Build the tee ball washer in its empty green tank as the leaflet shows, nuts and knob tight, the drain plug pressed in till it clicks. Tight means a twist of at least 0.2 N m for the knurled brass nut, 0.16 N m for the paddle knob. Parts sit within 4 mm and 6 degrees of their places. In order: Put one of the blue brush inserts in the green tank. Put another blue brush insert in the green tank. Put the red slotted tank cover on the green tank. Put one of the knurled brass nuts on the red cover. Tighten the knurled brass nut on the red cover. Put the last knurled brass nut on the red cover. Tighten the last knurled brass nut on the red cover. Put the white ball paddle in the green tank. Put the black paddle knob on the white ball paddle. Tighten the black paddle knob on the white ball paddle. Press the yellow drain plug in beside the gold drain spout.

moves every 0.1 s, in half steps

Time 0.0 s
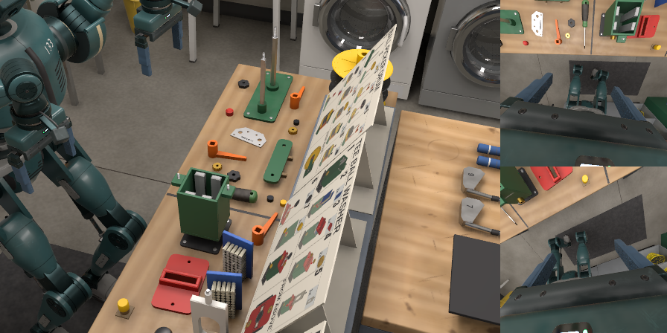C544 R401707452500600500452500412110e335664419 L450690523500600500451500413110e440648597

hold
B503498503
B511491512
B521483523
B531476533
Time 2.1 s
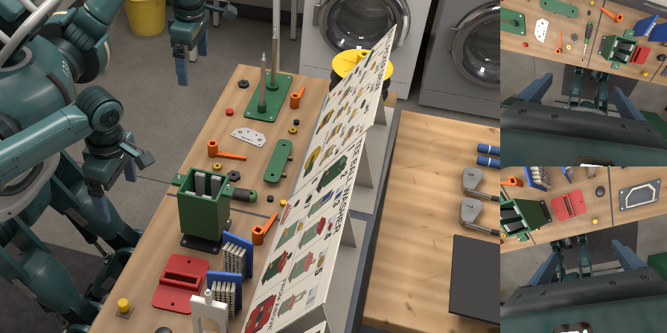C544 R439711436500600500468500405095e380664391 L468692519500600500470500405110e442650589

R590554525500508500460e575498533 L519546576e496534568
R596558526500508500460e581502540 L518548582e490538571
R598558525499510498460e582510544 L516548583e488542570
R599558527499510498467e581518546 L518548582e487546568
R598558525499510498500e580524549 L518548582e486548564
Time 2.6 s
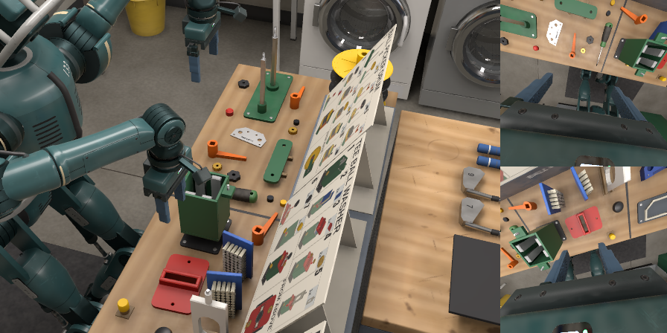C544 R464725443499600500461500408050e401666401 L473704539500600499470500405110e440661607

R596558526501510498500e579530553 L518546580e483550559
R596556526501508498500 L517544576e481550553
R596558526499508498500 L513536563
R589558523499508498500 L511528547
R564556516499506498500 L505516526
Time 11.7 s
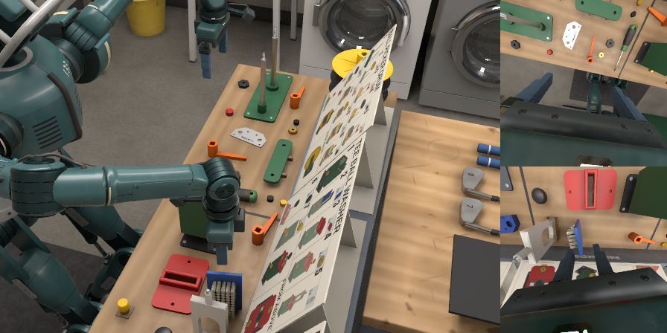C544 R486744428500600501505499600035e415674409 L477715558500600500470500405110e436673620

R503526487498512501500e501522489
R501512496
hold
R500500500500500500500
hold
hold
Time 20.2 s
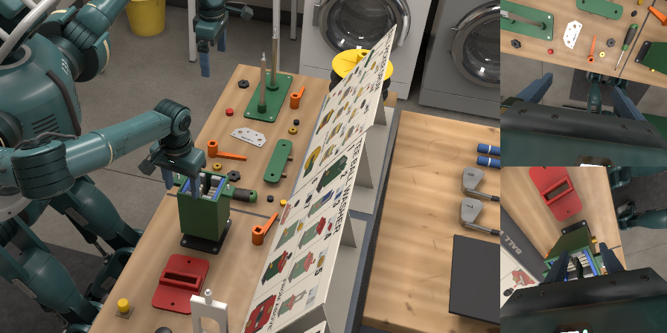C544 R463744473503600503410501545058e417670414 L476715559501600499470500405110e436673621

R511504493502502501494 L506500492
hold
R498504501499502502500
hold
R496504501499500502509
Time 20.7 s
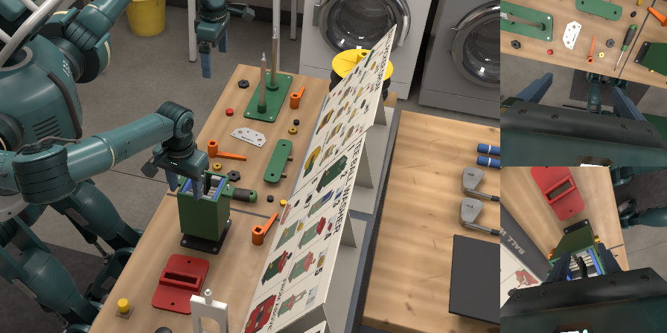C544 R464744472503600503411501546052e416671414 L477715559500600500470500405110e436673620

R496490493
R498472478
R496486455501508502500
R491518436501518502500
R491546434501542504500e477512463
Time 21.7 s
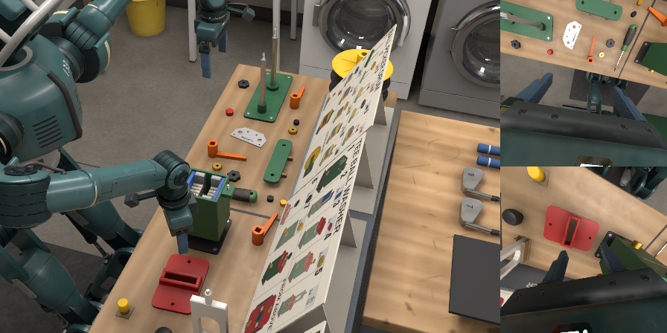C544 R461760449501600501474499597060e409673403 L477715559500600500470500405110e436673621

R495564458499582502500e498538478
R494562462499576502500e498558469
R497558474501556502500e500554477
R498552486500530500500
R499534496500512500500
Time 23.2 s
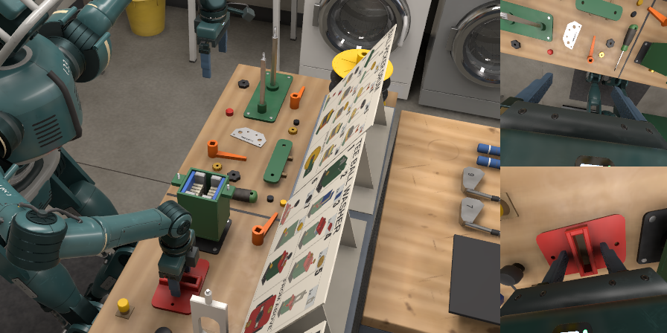C544 R461786441500600500525500597060e412693398 L477715559500600500470500405110e436673621

R500502500500500500460
R500502500500500500460
R500502500500500500460
R500502500500500500460
R500502500500500500460
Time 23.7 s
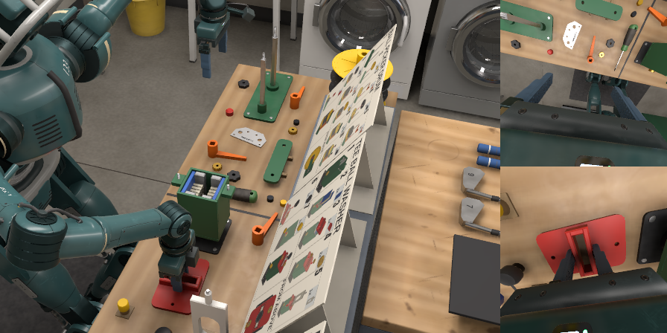C544 R461786441500600500525500597034e412693398 L477715559500600500470500405110e436673621

hold
hold
hold
R500476500500492500500
R500450500500482500500
R502422499500458500500
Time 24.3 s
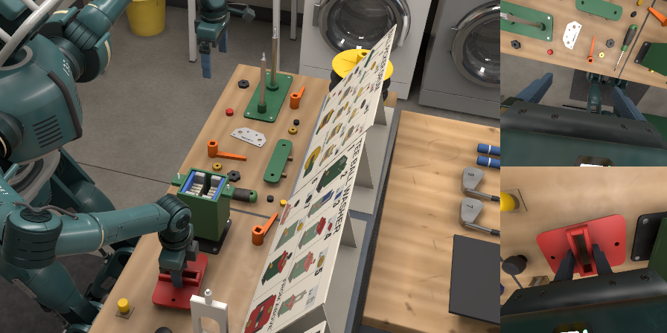C544 R461779441500600500515500599033e411691398 L477715559500600500470500405110e436673621

R500410500500434500500
R500404500500422500500
R501404502500418500500
R502408508501416502500e486464502
R504414515501416502500e494466508
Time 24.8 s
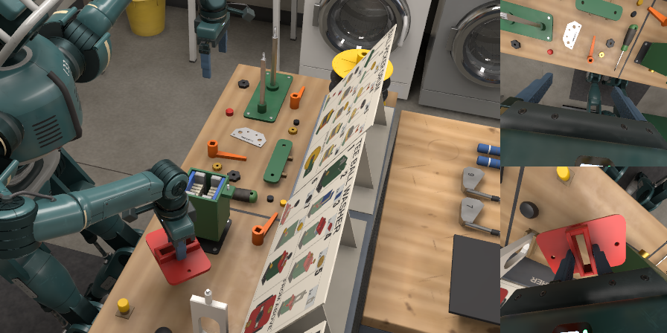C544 R461757442500600500453500588033e405682396 L477715559500600500470500405110e436673621

R510418530500416500500e507472517
R514426546500418500500e519476526
R518432559498426501500e531476539
R521434569500436500500e535476546
R521436571500460500500
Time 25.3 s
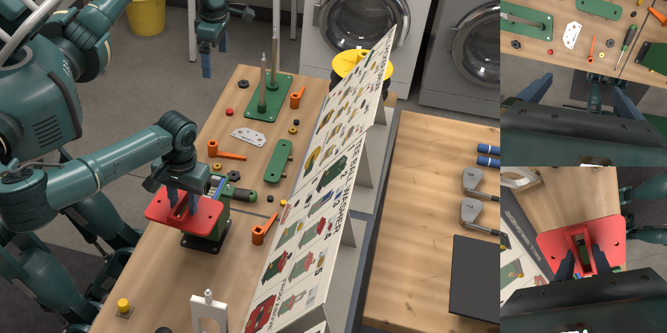C544 R465738454499600500407499537033e410675404 L477715559500600500470500405110e436673621

R522442565500482500500
R515464550500494500500
R510488530
R506500515
R502502508
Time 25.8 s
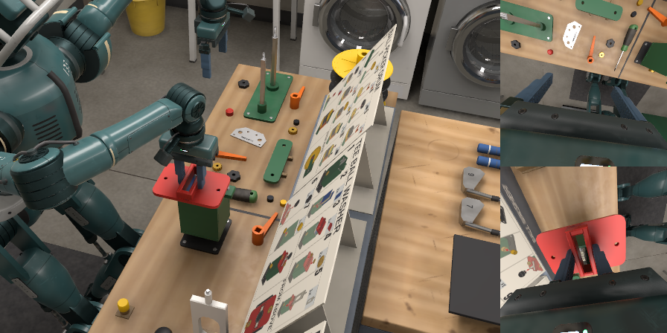C544 R469730466499600500404499529033e416672412 L477715559500600500470500405110e436673621

R501500504
hold
hold
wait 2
R508504523499500498500
R517510547
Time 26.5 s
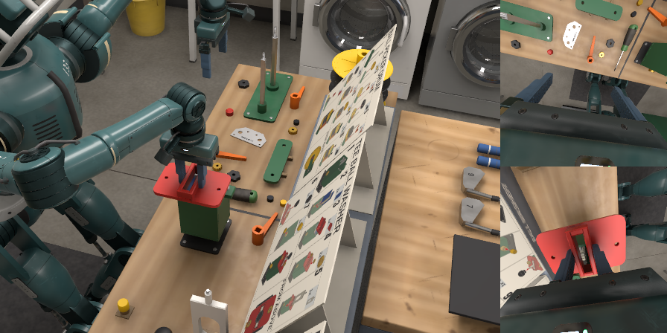C544 R469730468500600500404500529033e417672414 L477715559500600500470500405110e436673621

R521514561499500498500
R519516555
R512522538
R506526521
R502518508
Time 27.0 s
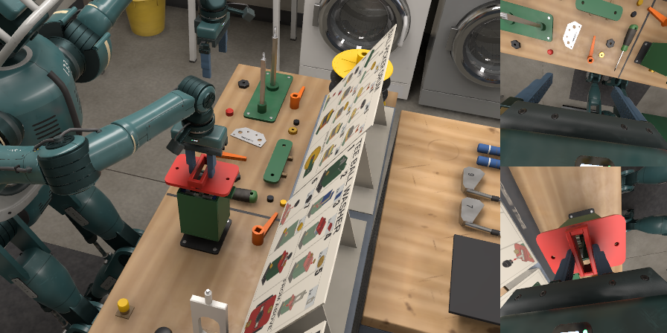C544 R473736479501600500404501529033e424674423 L477715559500600500470500405110e436673621

hold
hold
hold
R500502500502500499500
R501506498502502499500
R501510498
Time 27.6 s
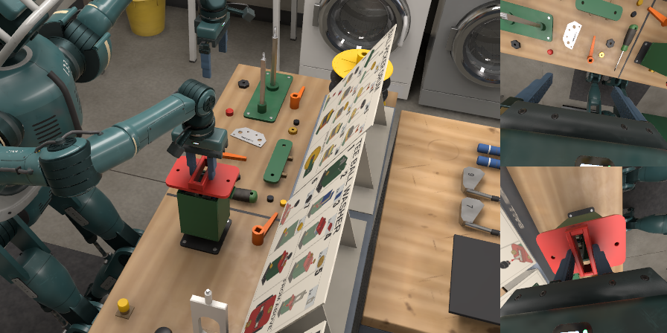C544 R474737479501600501405501530033e424675423 L477715559500600500470500405110e436673621

R500510500
R498510501
R500512500
R500512500
R500510500
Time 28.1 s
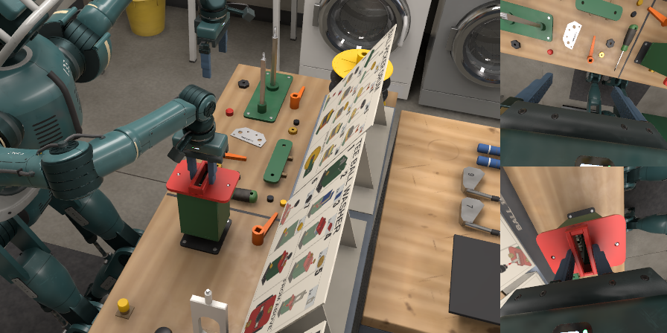C544 R474740479501600501405501530033e424677422 L477715559500600500470500405110e436673621

R500508500
R500508500e501498502
R500506500e499494502
Re498496501
hold
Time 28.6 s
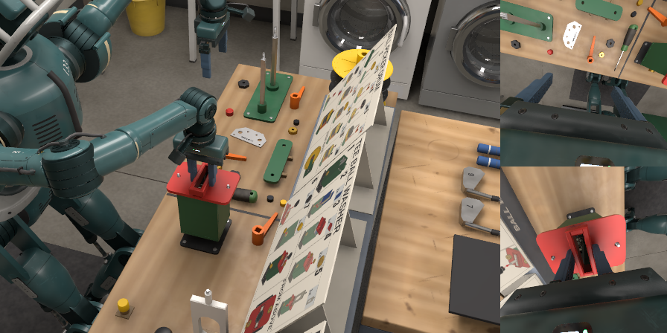C544 R474742479500600501405500530033e425676423 L477715559500600500470500405110e436673621

R500498500
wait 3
R500500500
hold
R500500500500500500517
hold
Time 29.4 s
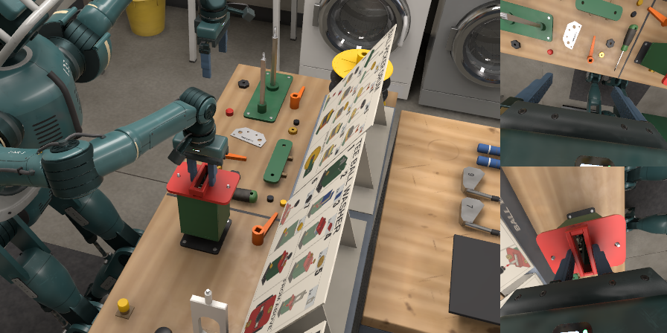C544 R474742479501600501405500530033e425676423 L477715559500600500470500405110e436673621

hold
hold
hold
hold
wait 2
R496476493 L500520492500476500460
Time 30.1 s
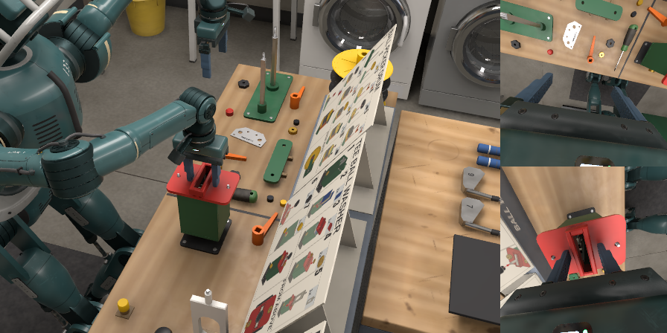C544 R474742479501600501405501530050e424676423 L477715559500600500470500405110e436673621

R490454484 L500542484500450500460
R474448459 L500562477500428500460
R459460434 L501572475500414500460e523518492
R451468418 L502580470500408500460e528528490
R450474414 L502580470500406500467
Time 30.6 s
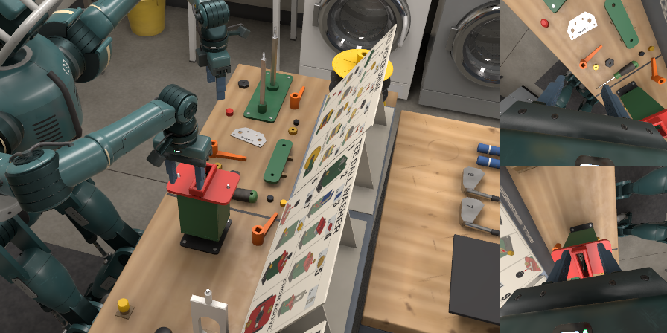C544 R465730465501600501405501530050e415671411 L477734552500600500542500409065e441676618

R448476415 L500580471500404500500e529524484
R448476415 L500578471499404498500e530522481
R448478415 L500580471499406498500
R449478412 L500580471499404498500e533526475
R449476412 L500580471500404500500
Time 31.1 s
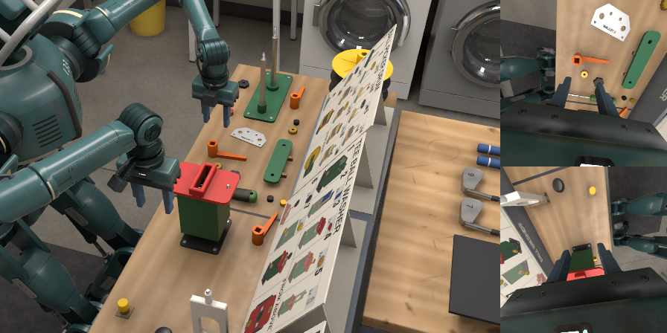C544 R451724442501600501405501530050e396672393 L477755544500600500596500473046e449682613

R448476415 L503580472499406498500
R448476415498500501500e421512461 L503578472499408498500
R447478413 L501576473499414498500
R450478416 L501568481499438498500e523540479
R453478417499500502500 L499558490500466500500
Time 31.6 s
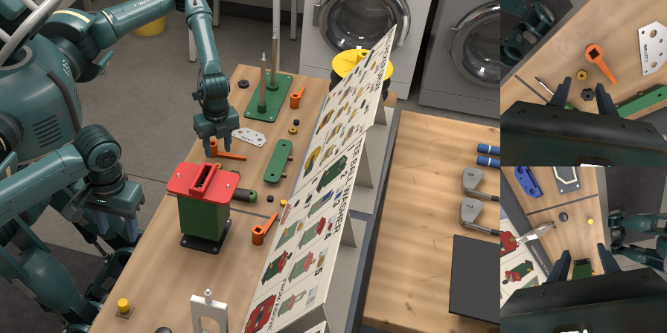C544 R437718419501600501405501530050e375677383 L478774538500600500591500541046e457689604

R459482434 L501534498500486500500
R470486450 L502514499
R484492471 L500504500
hold
hold
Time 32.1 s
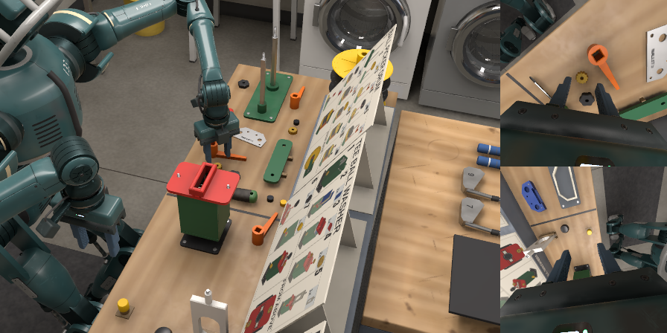C544 R432715411500600500405500530050e366682380 L478778537500600500590500545046e458692603

hold
L496518499
L493536498498498499500
L494544500
L496540501
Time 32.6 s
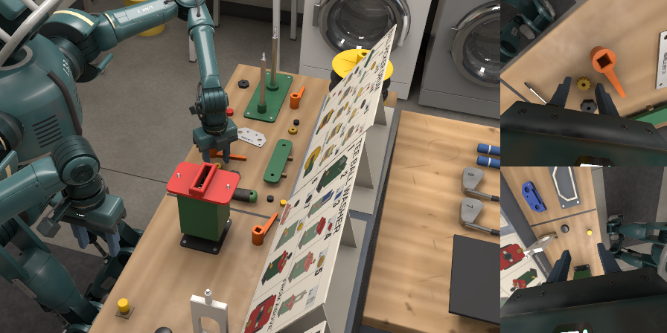C544 R432715411500600500405500530050e366681380 L477785537500600499589500545046e459695603

L499524498
L500510500
hold
L500500500500500500460
L500500500500500500460
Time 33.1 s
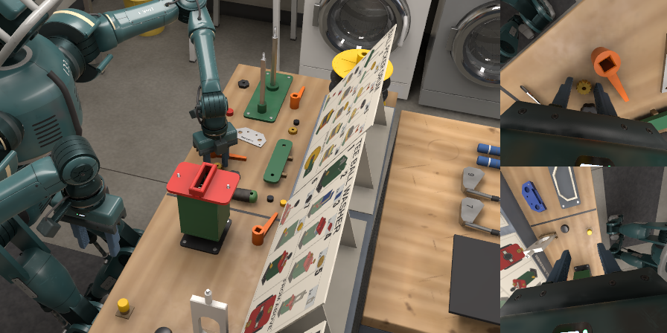C544 R432715411500600500405500530050e366681380 L477787537500600499589500545036e459697602

L500500500500500500460
hold
hold
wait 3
L498472492500490500500
L495440481500476500500
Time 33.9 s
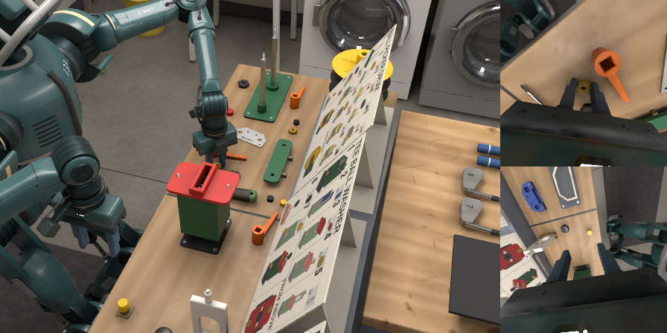C544 R432716411500600500405500530050e366681380 L476785537500600499588500548026e459696602

L489418459500450500500e505460480
L482412441500426500500e511452464
L479410431500414500500e514452453
L476412428500412500500e513450447
L476414426500410500500
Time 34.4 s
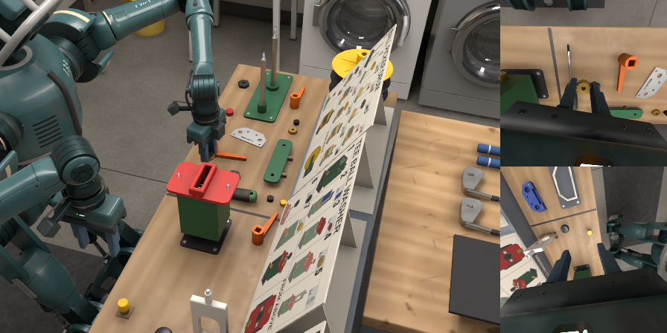C544 R432715411500600500405500530050e366681380 L472762522501600500543500590026e461684593

L476416426500410500500
L475416424498410501500
L475418424498410501500
L475418422498408501500e490440426
L474424418500408500500e483438422
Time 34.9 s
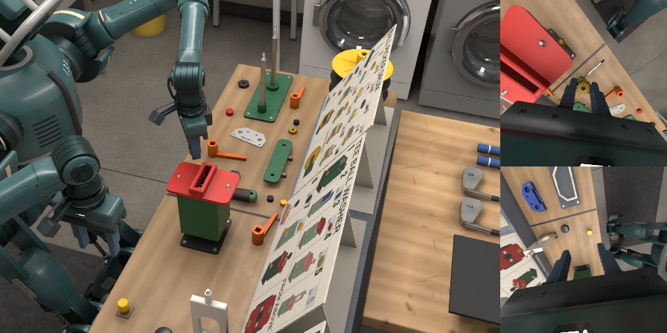C544 R432715411500600500405500530050e366681380 L465741502500600500463500593026e462670576

L471444408500408500500e482448410
L471472406498414501500e483464407
L478496425498436501500
L486514454498460501500
L494516479498480501500
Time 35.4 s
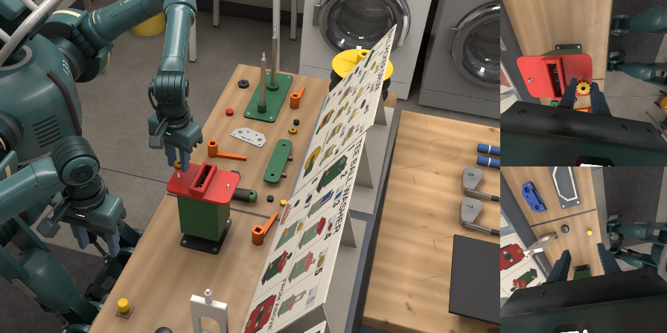C544 R432716410500600500405500530050e366681380 L459734483500600500416500554026e458662556

L497510490498490501500
L499504496
hold
L500500500
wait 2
L501502502
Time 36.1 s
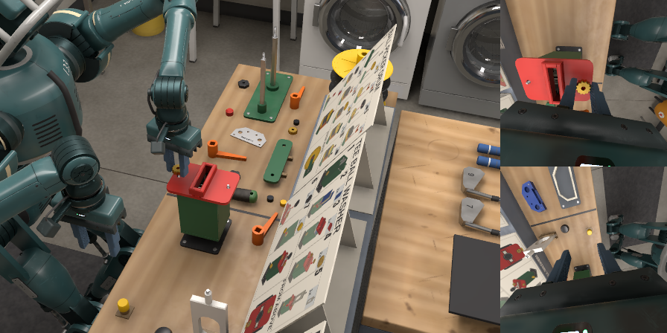C544 R432716411500600500405500530050e366681380 L458736481499600499412500548026e458662555

L499504504501500498500
L500508506
L498508507
L498508509500498500500
L500508508
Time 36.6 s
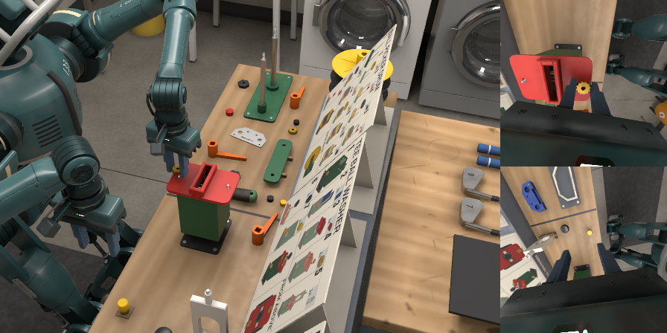C544 R432716411500600500405500530050e366681380 L458738483501600500412500547026e458662555

L500508506
L499510502
L500510500
L500512500
L500512500
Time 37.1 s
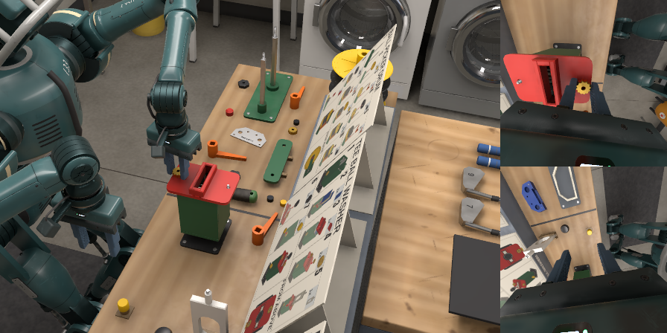C544 R432716411500600500405500530050e366681380 L457740484501600500412500547026e459663556

L501512502
L500500500
hold
hold
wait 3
L501500502
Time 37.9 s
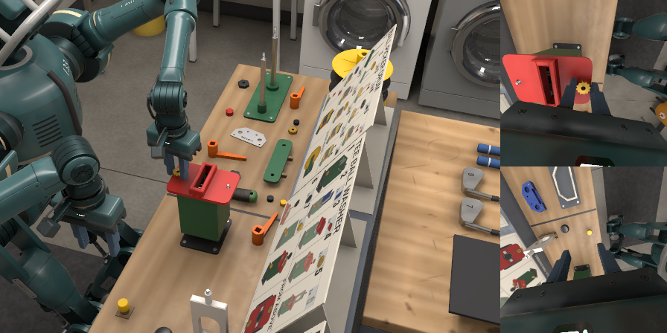C544 R432716411500600500405500530050e366681380 L457740484500600500412500547026e459663556

L501502502500508500500
L501502502502546499500
L501502502502588499500
L502502501502610499500
L502502499502614499500
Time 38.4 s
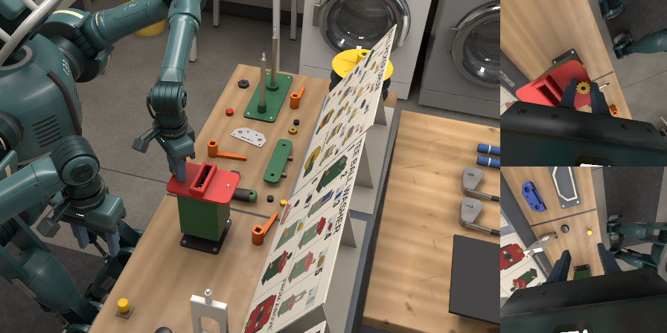C544 R432715411500600500405500530050e366681380 L457740484501600500456501590026e461667557

L502502499502614499500
L502504499502616501500
L502504499502616501500
L502504499500616500500
L501504498500616500500e509522502
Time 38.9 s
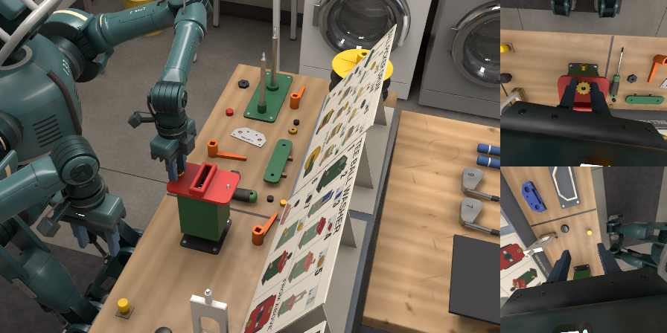C544 R432715411500600500405500530050e366681380 L457740484500600499556500583026e465675559

L501504498500614500500
L501504496500614500500
L501504496500616500500
L499504496501616502500
L499504496501616502500
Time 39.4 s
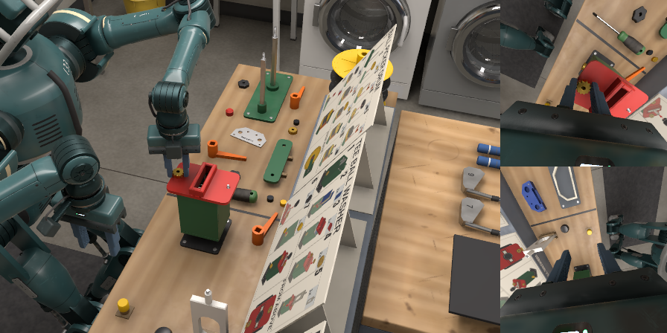C544 R432715411500600500405500530050e366681380 L458740484500600500600500494026e467681559

L499504496501614502500e504514499
L497504497501616502500
L497504497501616502500
L497504497501616502500
L495504497501616502500
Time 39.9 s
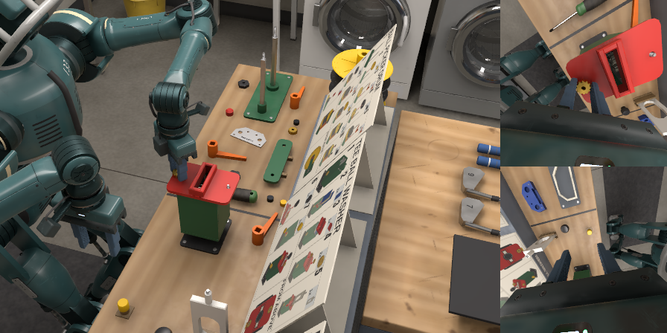C544 R432715411500600500405500530050e366681380 L458740484500600500545500411026e468685559

L495504497502616501500
L495504497502616501500
L496504499502616501500
L496504499503616503500e501508498
L496504499503616503500
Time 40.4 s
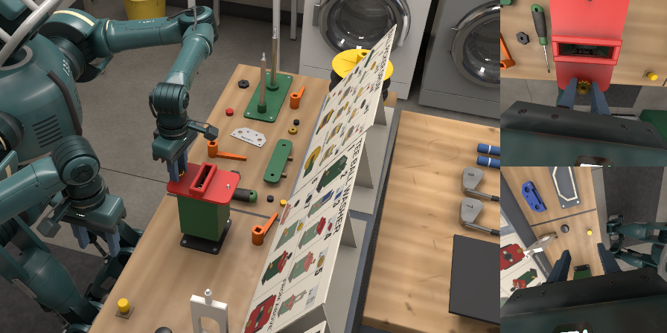C544 R432716411500600500405500530050e366681380 L458740484500600500455500411026e469689559

L496504501502614501500
L496504501502608501500
L496504501502570501500
L496504501502528499500
hold
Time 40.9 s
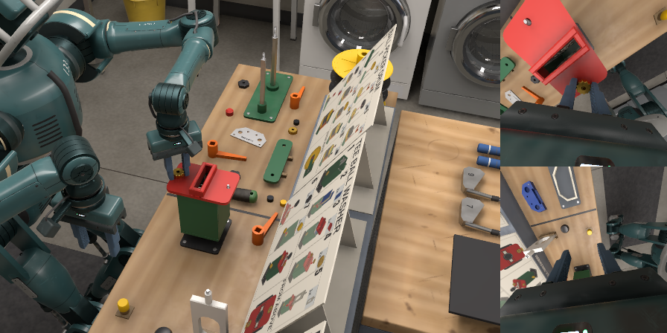C544 R432715411500600500405500530050e366681380 L458740483500600500407500463026e469691558

hold
L500500500500500500500
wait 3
L500500500500500500511
hold
hold
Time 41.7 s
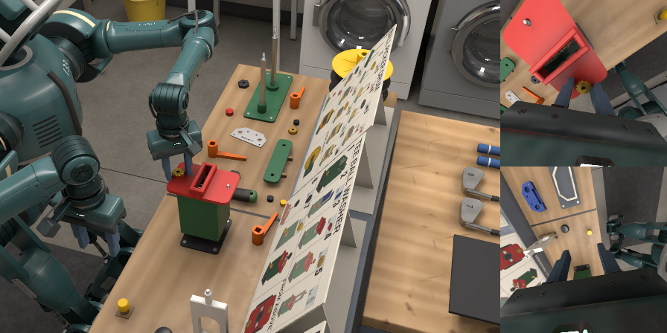C544 R432715411500600500405500530050e366681380 L458740484500600500407500463037e469691558

hold
L500500500502482499500
L498502501502442499500
L496504501500406500500
L498504501500390500500
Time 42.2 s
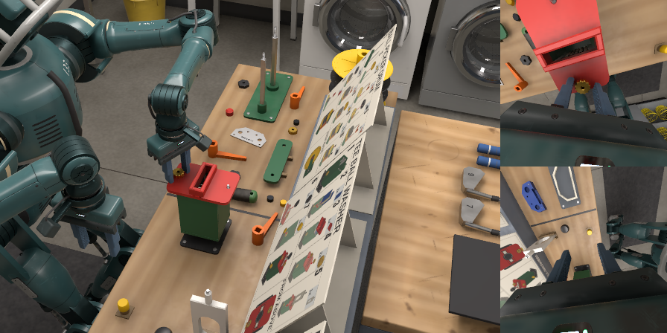C544 R432715411500600500405500530050e366681380 L457741484500600501434500425037e469690558

L501502502500388500500
L500500500499390498500e497482505
L500498500498388499500
L500498500498388501500
L500500500500388500500
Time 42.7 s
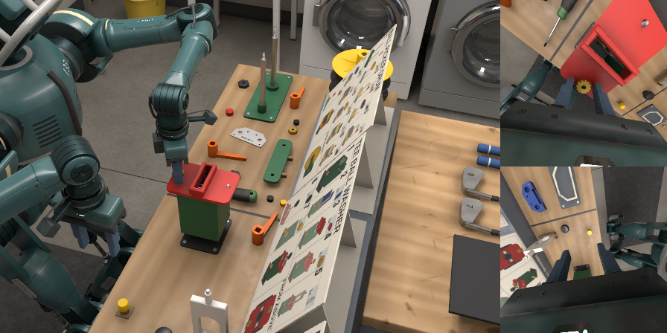C544 R432715411500600500405500530050e366681380 L457741484499600500519500402037e468687559

L502500499500390500500
L499500498499390498500e496482501
L500500500499390498500
L500500500500388500500
L500500500498388501500
